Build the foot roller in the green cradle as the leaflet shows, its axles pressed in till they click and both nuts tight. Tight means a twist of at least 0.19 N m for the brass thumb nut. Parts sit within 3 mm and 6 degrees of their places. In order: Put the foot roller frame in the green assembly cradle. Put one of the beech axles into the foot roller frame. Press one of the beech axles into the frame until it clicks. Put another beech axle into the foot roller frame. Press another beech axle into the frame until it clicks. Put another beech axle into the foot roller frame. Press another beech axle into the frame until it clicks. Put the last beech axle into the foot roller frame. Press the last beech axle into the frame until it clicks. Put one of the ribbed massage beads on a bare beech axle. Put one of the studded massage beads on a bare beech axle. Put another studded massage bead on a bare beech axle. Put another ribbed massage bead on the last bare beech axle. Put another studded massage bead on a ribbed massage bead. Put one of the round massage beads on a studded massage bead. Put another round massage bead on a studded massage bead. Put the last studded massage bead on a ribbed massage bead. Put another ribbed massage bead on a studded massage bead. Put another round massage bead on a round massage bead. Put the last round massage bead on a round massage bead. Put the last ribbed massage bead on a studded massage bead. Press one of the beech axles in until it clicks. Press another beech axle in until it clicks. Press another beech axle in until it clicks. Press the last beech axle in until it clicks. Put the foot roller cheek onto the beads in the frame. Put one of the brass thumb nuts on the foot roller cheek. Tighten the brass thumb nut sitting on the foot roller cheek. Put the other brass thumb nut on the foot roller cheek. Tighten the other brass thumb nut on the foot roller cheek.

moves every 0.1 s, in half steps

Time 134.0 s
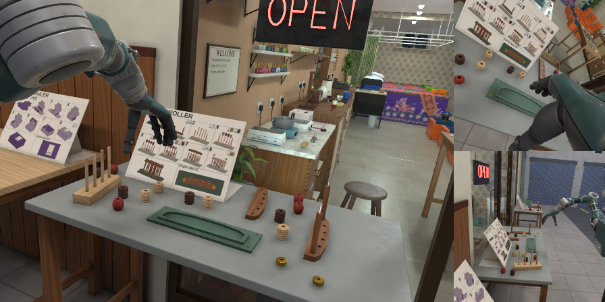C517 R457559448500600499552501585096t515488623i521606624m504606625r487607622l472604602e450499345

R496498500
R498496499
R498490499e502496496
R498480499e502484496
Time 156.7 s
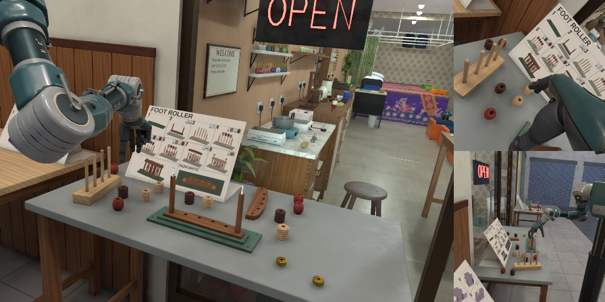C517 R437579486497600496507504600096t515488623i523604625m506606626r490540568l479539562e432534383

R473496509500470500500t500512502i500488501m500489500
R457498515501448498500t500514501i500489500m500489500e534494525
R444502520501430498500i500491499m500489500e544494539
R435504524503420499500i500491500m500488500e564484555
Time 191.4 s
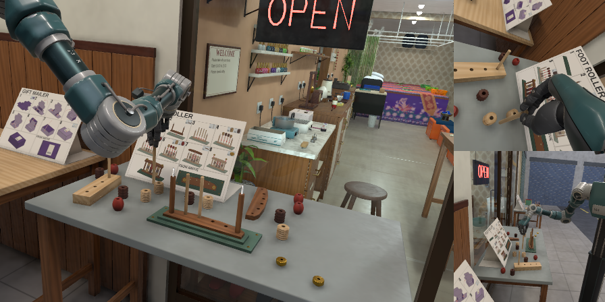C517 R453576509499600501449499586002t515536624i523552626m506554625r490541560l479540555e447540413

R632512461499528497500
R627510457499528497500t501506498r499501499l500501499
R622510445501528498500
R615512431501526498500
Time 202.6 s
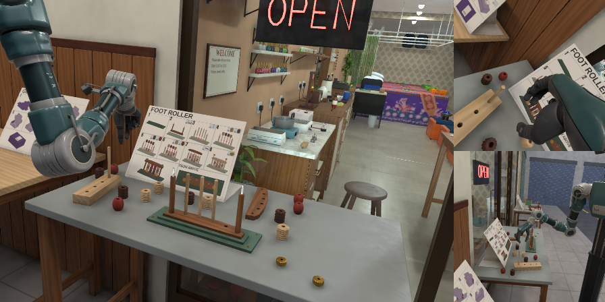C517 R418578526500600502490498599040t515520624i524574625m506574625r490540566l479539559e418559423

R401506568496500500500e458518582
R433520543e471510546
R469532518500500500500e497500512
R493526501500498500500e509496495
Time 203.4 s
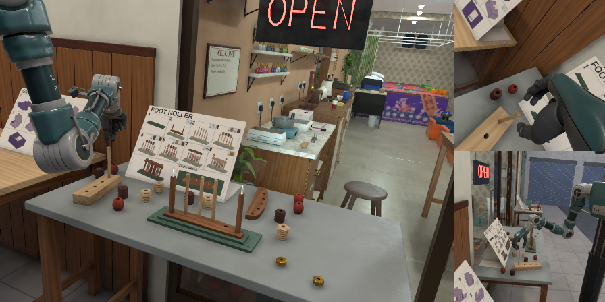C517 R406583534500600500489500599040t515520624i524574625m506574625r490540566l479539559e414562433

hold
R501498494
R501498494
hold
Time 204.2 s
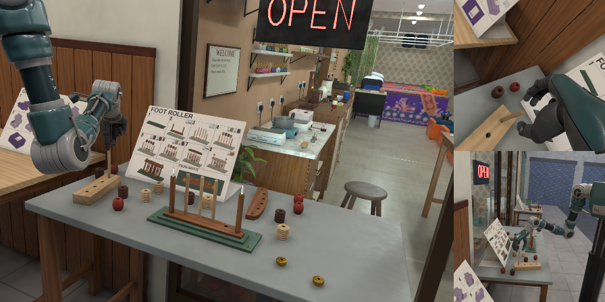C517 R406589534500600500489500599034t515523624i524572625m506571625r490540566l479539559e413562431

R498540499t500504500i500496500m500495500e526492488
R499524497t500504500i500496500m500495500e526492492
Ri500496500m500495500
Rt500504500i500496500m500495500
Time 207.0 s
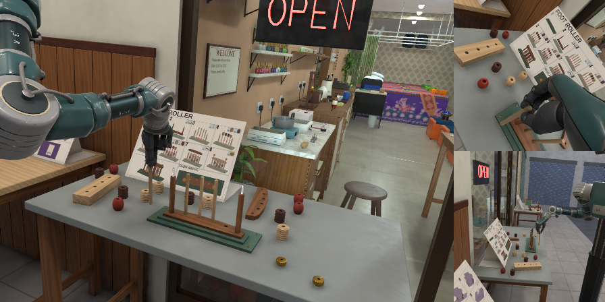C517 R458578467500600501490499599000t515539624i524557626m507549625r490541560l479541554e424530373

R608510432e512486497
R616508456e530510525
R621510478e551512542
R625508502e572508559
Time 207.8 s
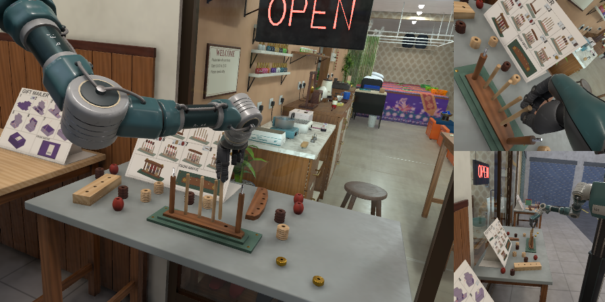C517 R507582463499600501489498599000t515539624i524557626m507549625r490541560l479541554e446529391

R537532511
R510526503t502505499i499494498r500501499
R499510502
R496502500501500498500
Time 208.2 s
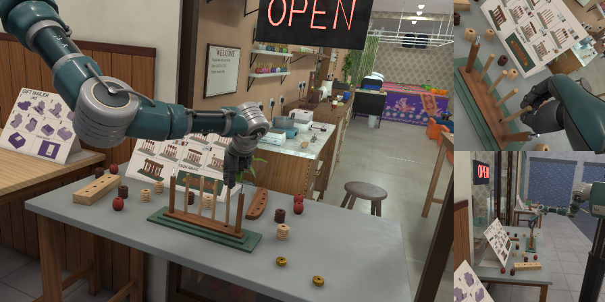C517 R510587463500600501489499599000t515538624i524556626m507549625r490542559l479541554e449530395

R496500500501500498500
hold
R499500502
R501504503500500504500
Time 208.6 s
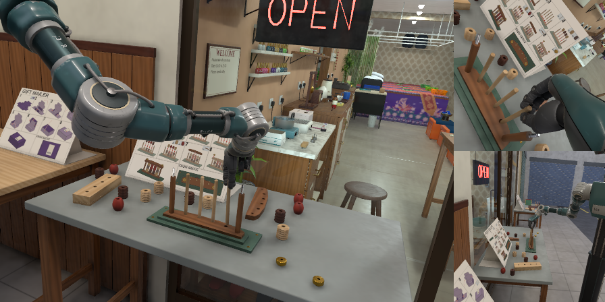C517 R510587463500600502489498599000t515538624i525556626m507549625r490542559l479541554e448530395

R505506504501500507500t502506498m499500500
R503504504502500505500
hold
Rt501504499i498496499m500499499
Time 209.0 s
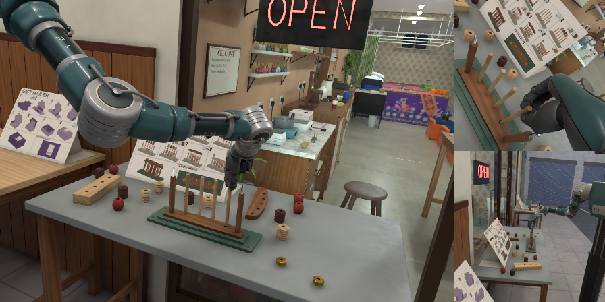C517 R511588464497600503489497599000t515538624i525556626m506549625r490542559l479541554e450530398

Rr500500501
R497498501l500499501
Rt502504499
R496498503
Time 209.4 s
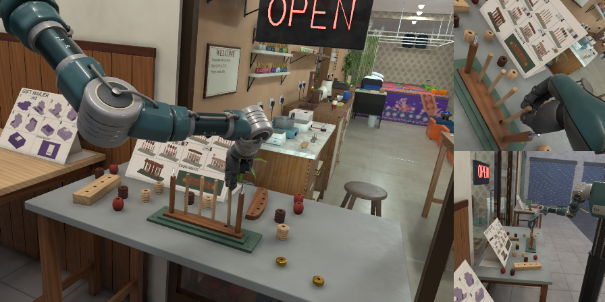C517 R511588464497600503489497599000t515538624i523557626m506548624r490542560l478540555e450530397

R495498506
hold
hold
hold
R498498499500500504500
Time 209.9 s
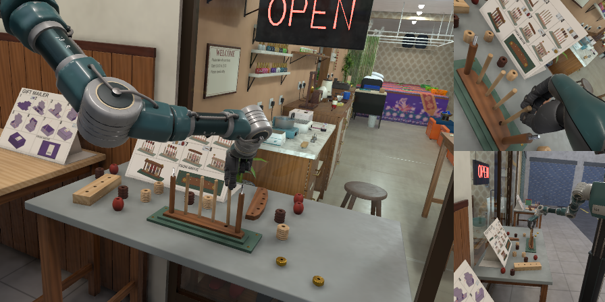C517 R511588464497600503489497599000t516538624i523557626m506548624r490542560l478540555e450530398

R499496497501500507500
R499498497504500506500
R496502498503500504500
R496502498501500503500
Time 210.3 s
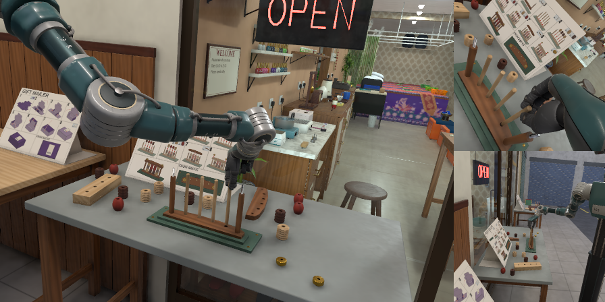C517 R511588464493600504489495599000t516538624i523557626m506548624r490542560l478540555e451530399

hold
R497498501
hold
hold
R497500501t501504499m500501501
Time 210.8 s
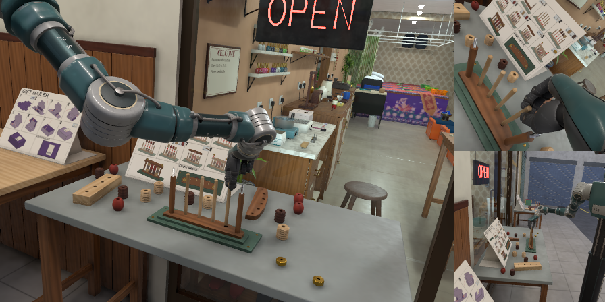C517 R511588464492600504489495599000t516538624i523557626m506548624r490542560l478540555e451530399

R497504501
R497508501
R496508503
R497510501
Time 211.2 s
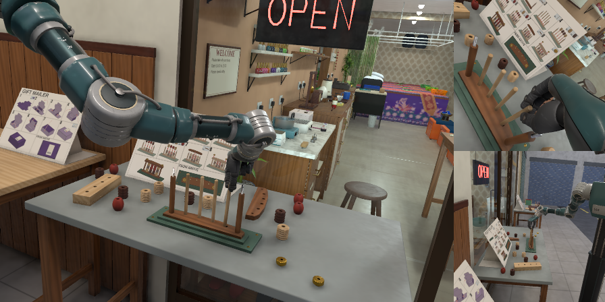C517 R511589464492600504489495599000t516538624i523557626m506549625r490542560l478540555e451530400

R497514501
Ri500496498m500499499
Rt500505498
Rl500501499
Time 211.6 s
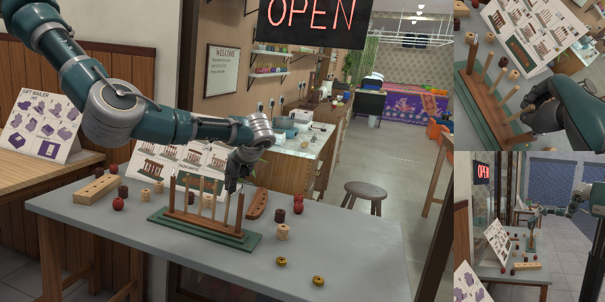C517 R511591464492600504489495599000t516538624i524556625m506549625r490542560l478540555e451531400

Ri499496499r500500499
hold
R497494501
R497490501
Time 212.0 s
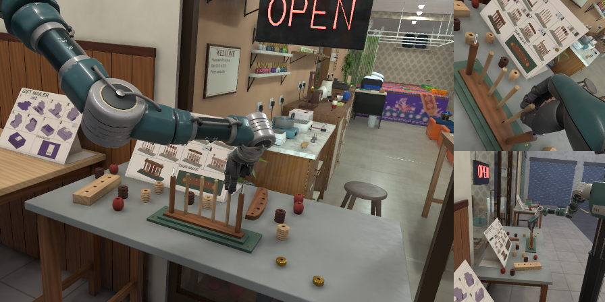C517 R511590464492600504489495599000t516539624i524556626m506549625r490542559l478541554e451531400

hold
hold
R496498500
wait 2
R496498500504500500500
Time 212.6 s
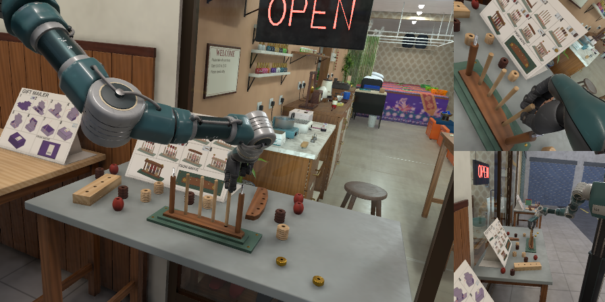C517 R511590464492600504489495599000t516539624i524556626m506549625r490542559l478541554e451530400

R495500497507500499500
hold
hold
hold
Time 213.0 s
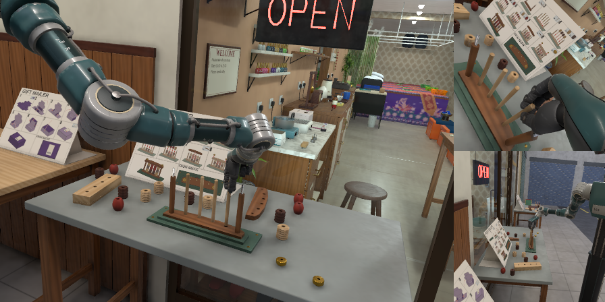C517 R511590463492599508489492599000t516539624i524556626m506549625r490542559l478541554e449531399

R497498505
hold
R496500505
R496500503
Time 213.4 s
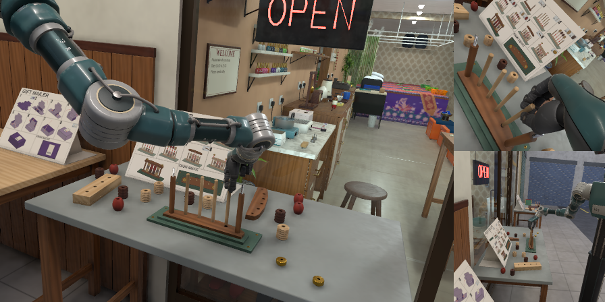C517 R511590464492599508489492599000t516539624i524556626m506549625r490542559l478541554e450531399

hold
R497498501
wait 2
R496500498
R498502499
R498504499
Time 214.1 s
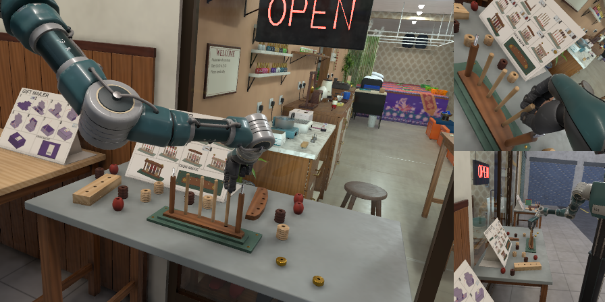C517 R511590464492599508489492599000t516539624i524556626m506549625r490542559l478541554e450532399

R496506503
R496508503
R497510501
R497510501
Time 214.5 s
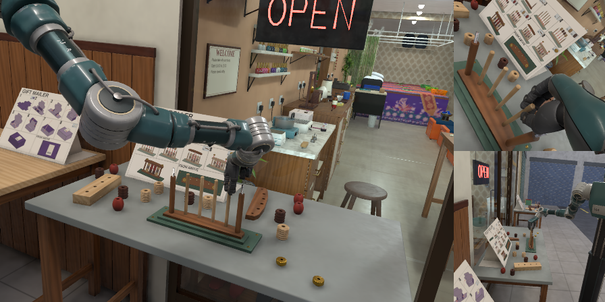C517 R511592464492599508489492599000t516539624i524556626m506549625r490542559l478541554e450532400

hold
hold
hold
Rt500502500i499498499
Rt500501500i500499500
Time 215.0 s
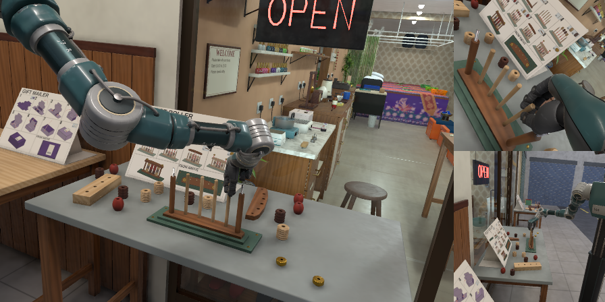C517 R511593464492599508489492599000t516538624i524556626m506549625r490542559l478541554e449532401

Rt500499500i500501500m500501500
R497500501t500498500i500502500m500502500
Rt500497500i500503500m500503500
Rt500497500i500503500m500504500
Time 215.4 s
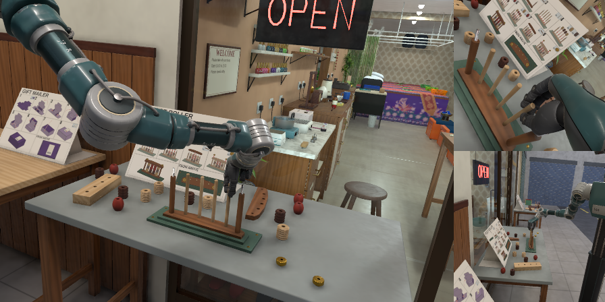C517 R511593464492599508489492599003t516536624i524559626m506550624r490542559l478541554e450532401

Rt500492500i500508500m500516501r500500502l500500502
Rt500494500i499508499m500518501r500499505
Ri499507499m500517500
Ri499501500m500504500r500498503l500500502
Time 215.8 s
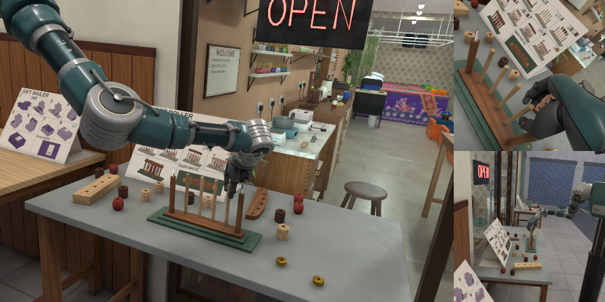C517 R511593464492599508489492599023t515530624i524567625m506568625r490541563l478541556e450532401

R496488500i500498500m500498500r500500502
R496470500i500497500m500495500r500500502
R496456498503500499500l501498503
R498454495505500498500
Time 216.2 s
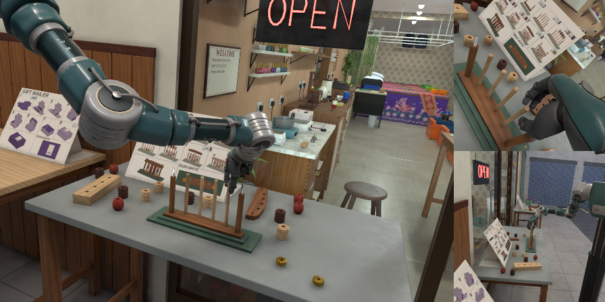C517 R511588464492599508489491599021t516529624i523565625m506565625r490541566l478540558e449531399

R501464489508502497500l500499501
R503482484512502494500l500500501
R504496482512500493500
R504502482512500494500
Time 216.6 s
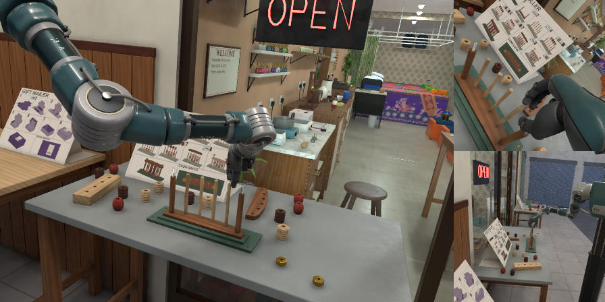C517 R512584461496599515490484598021t516529624i523565625m506565625r490541566l478539560e447532396

R502500487509500495500
R499500493
R498498499503500499500
hold
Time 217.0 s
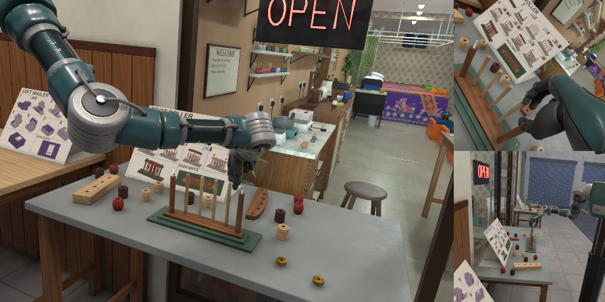C517 R513584459498598520490480597021t516529624i523565625m506565625r490541566l479539560e446533395

hold
hold
hold
hold
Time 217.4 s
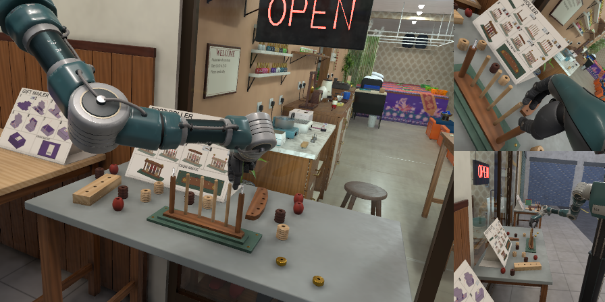C517 R513584459498598520490480597021t516529624i523565625m506565625r490541566l479539560e446533395

hold
hold
R496506505
R497512507
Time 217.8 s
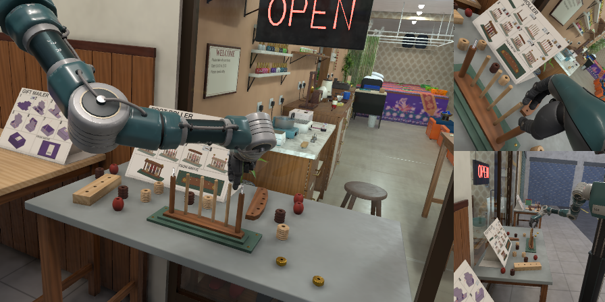C517 R513584459498598520490480597021t516529624i523565625m506565625r490541566l479539560e446533395

R497512505
R497510501
R495510497
R495514496
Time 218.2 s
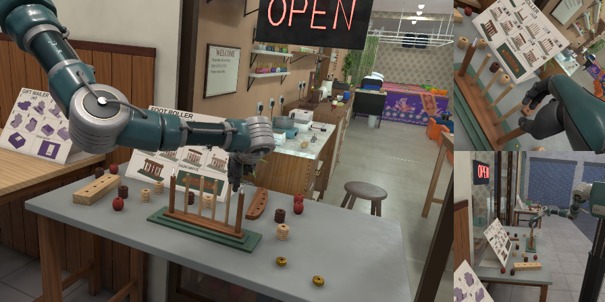C517 R513586460498598521490479597021t516529624i524566625m506565625r490541566l479539560e446533396

R497520496i500499500
R498524499
R496524498i500498501
hold
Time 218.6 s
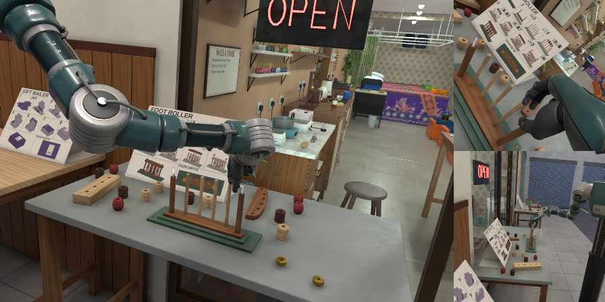C517 R513586460498597522490478597021t516529624i523565625m506565625r490541566l479539560e446534397

Ri500498501
hold
hold
R495502496
R495482497
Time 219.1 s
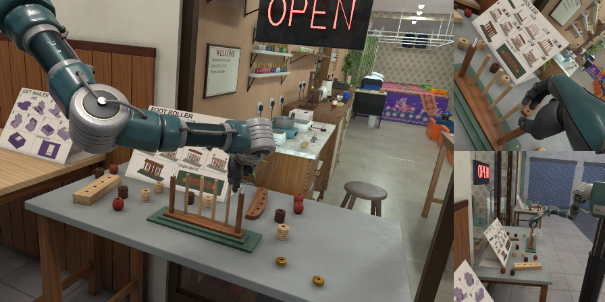C517 R513586459497598521490479597021t516529624i524565626m506565625r490541566l479539560e446534397

R494466499i501498500
R494458499
R492472498i500501500
R496488500
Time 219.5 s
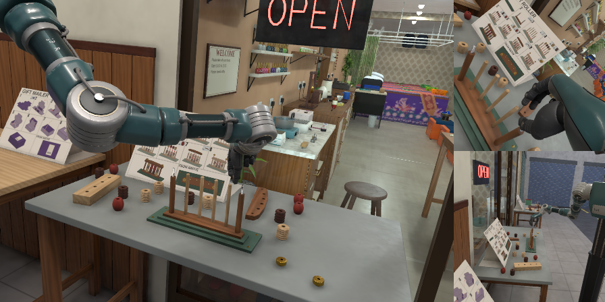C517 R512580459498598520490480597020t516529624i524564626m506565625r490541566l479539560e446532394

hold
hold
hold
Rt499495501i500506501m500503501r500499501
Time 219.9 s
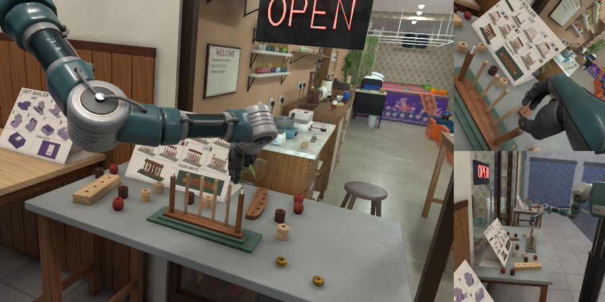C517 R513580459498598520490480597020t516529624i524565626m506565625r490541566l479539560e446532394

Rt499483503i500520503m500513503r500497512l501499504
Rt499469501i498533500m499523503r498511540l501500525
Rt500465497i497532497m498533500r496541554l497524545
Rt501474496i497522496m498525499r496566540l492558539
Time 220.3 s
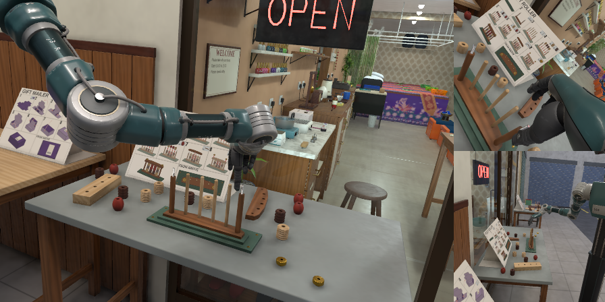C517 R513580459498598520490480597075t514502626i522596627m505587628r489549606l479540587e446532394

Rm499519497r499550517l492562517
Ri500503499r501526500l496539499
Rr501512498l500514495
R493498505t500503501i500497501m500497500r500501499l501493503
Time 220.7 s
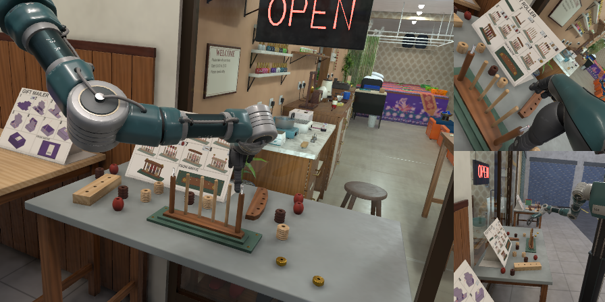C517 R513580459498598520490480597096t515487623i521604625m504606625r488602622l472600605e446532394

R479496521498504499500t500508501i500492500m500491500r500493499l501490504
R460494543496510500500t500511501i500489500m500487500r500489500l500490504
R433492570493516501500t500512500i500490499m500488500r500489500
R414494592493520501500t499512500i500491500m500488500r500495500
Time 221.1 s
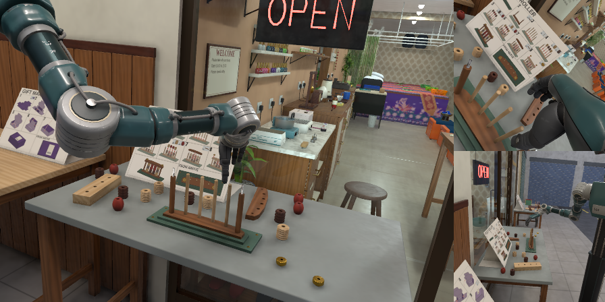C517 R503579470499599516498484599076t516501624i521591625m504592625r488592622l473587610e442534392

R402496602494524499500t499506500i500495500m500495500r500495500
R397498599493524501500t500506500i500496500m500495500r500495500
R392498592493524501500t500505500i500498500m500499500
R388498586492524503500t500502500m500498500r500499500
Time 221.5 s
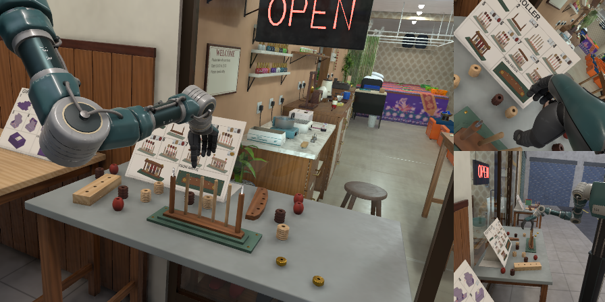C517 R483579490502599510515490598063t515508624i521586625m504586625r488586622l473587610e437539393

R381498576492524503500t500501500r500499500
R377500567492526503500e458552546
R377510559492524503500
R382526552492522503500e461542544
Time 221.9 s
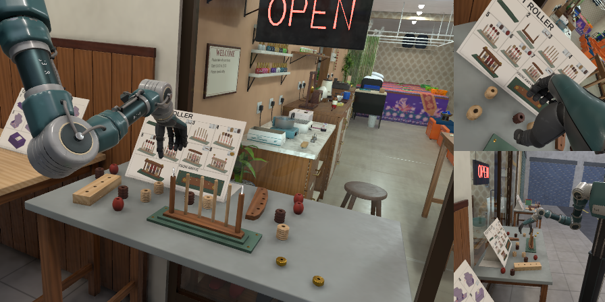C517 R458580503501600504531496595062t515508624i521585625m504586625r488586622l473587610e428549401

R401554544492518503500e483522527
R425582531495514502500e488512516
R454602518496510503500e497502505
R474606508e495502502
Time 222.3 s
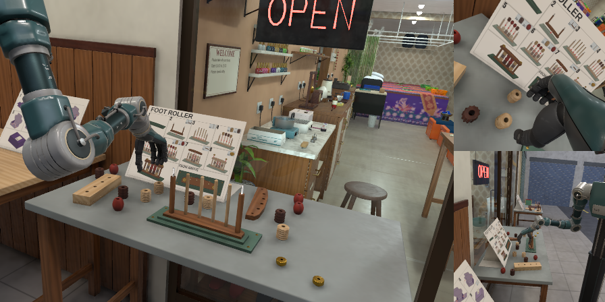C517 R444597509500600500540500592062t515508624i521585625m504586625r488586622l473587610e424553405

R490592502500502500500e499502502
R496570500e513496502
R498536499e520492501
R501512498e511494501
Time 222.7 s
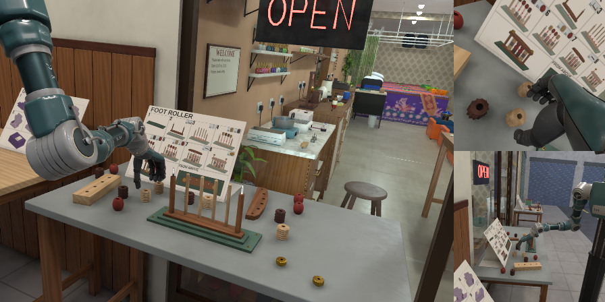C517 R444609509500600500541500591062t515508624i521585625m504586625r488586622l473587610e426552405

hold
hold
R498524499t500503500i500498500m500497500r500497500
R497548496t500509500i500492500m500492500r500492500l500495499
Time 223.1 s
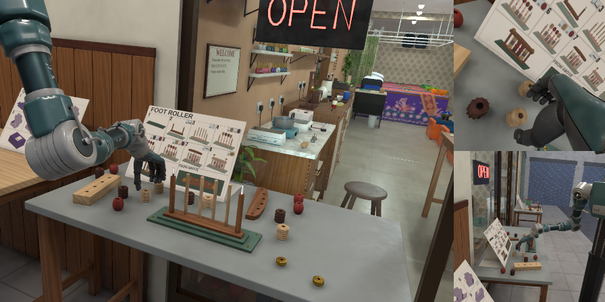C517 R444612509500600500541500591060t515510624i521584625m504584625r488584622l473587610e426552405

R498558495t500512500i500488500m500488500r500488500l500492499
R499546497t500512500i500488500m500488500r500488500l500492499
R498526499t500510500i500489500m500489500r500489500l500491500
Rt500504500i500494500m500495500r500495500l500495500
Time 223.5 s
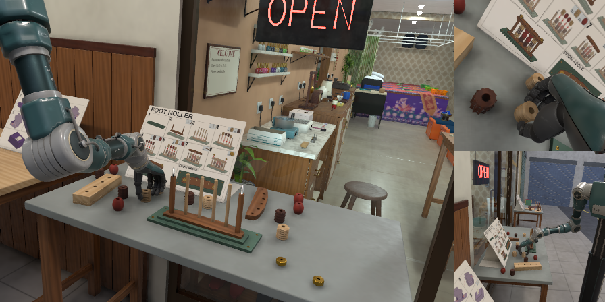C517 R443620509500600500541500591032t515523624i521570626m504570625r488570622l473576609e423554406

R498500499t500502500i500496500m500496500r500497500l500495500
Rm500500499r500495500l500494500
Rt501506499i500496499m500499500l500492500
R498496499t501510497i500494498m500498499
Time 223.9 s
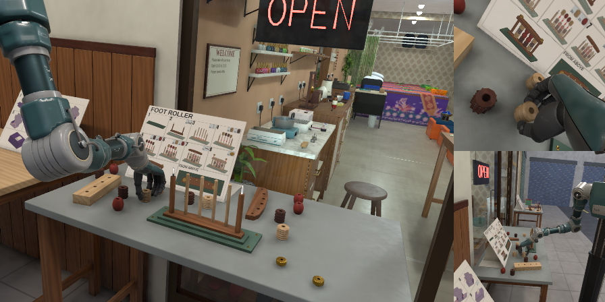C517 R443620509500600500541500591030t515524624i521568626m504569625r488565622l473568609e423554406

R504474497t501510497
R515450496500498500500t500511498i500493499m500496499r500498500l500497500
R546430491500492500500
R577424483500488500500
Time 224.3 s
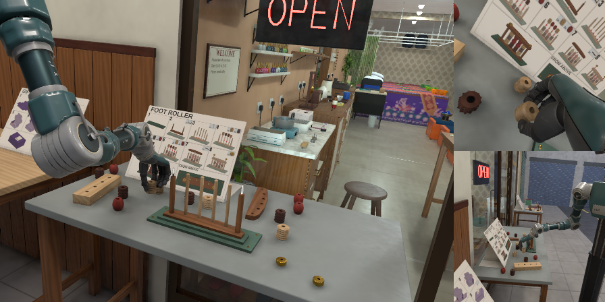C517 R450610507500600500538500593029t515525624i521568626m504568625r488563622l473564609e429550404

R596420480500486500500t501511498i499492498m500496499
R597420478500484500500t501510498i499493498
R594418474500484500500t501508498i500494498
R590416465500484500500t501507499e562416477
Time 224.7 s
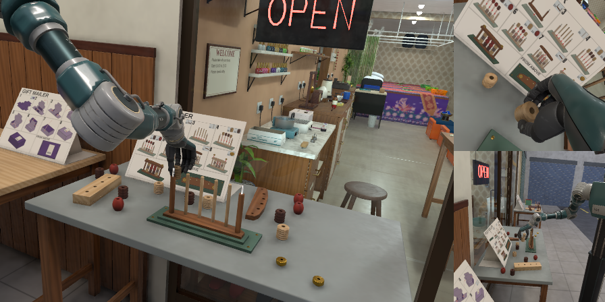C517 R471594502500600500528500596029t515524624i521568625m504568625r488562622l473564609e449532399

R577416446500486500500i500495499m500497500e515456463
R558418426500486500500t501509498m500497499e471498453
R526430404500488500500e436530445
R500448398501490498500t501508498e417546451
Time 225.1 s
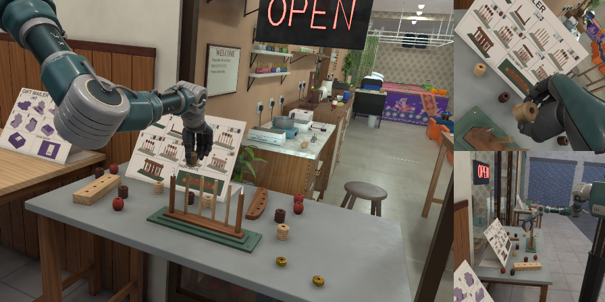C517 R481579488500600501519500598029t515524624i521568626m504568625r488562622l473564609e445529390

R487486421498494499500t501506499e425546471
R488518456498496499500t501507499e453532491
R493524486497498501500t501509498e482514500
Ri500494499
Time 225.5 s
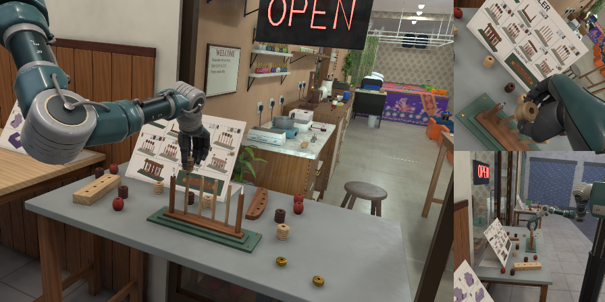C517 R480579477500600500515500599029t515524624i521568626m504568625r488562622l473564609e434535385

Rt501510498m500496499r500499500l500499500
hold
hold
hold
R497502501t501508499
